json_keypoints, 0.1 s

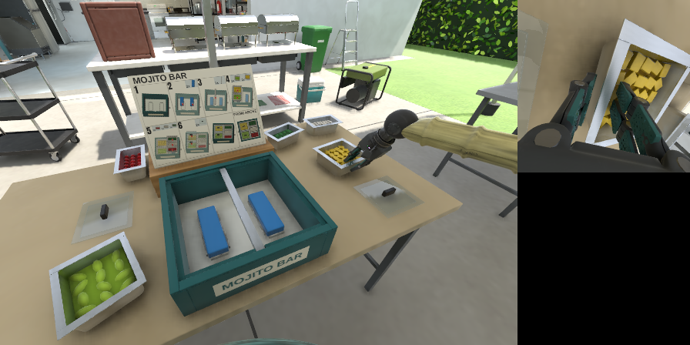R 753 -479 40, 42 16 -90, 83 33 45, 33. Base. Head -8 39. Camera 135 -13 536, 77 -11 -63, -14 -99 0
{"arm": {"points": [703.3, -497.8, 147.5, 731.4, -487.7, 28.3, 775.4, -470.3, 51.8]}, "base": [0.0, 0.0, 0.000], "head": [-0.139, 0.681]}

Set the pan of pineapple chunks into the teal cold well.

{"arm": {"points": [703.2, -498.2, 147.6, 745.1, -482.7, 35.8, 761.7, -476.1, 44.7]}, "base": [0.1, 0.0, 0.000], "head": [-0.137, 0.681]}
